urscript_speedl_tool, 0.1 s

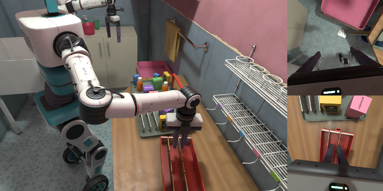R 159 608 448, 0 100 0, 100 0 -1, 19. L -220 461 1313, 0 100 0, 65 0 -76, 128. Base. Camera 687, 1 61 79, 100 -2 0

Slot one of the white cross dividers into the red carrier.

speedl(in_tool([0.158, -0.161, -0.030, -0.01, 0.00, -0.11]), a=5) # right
rq_move(213) # right
speedl(in_tool([0.000, 0.000, 0.000, 0.00, 0.00, 0.00]), a=5) # left
rq_move(0) # left
set_base([0.000, 0.000, 0.00])
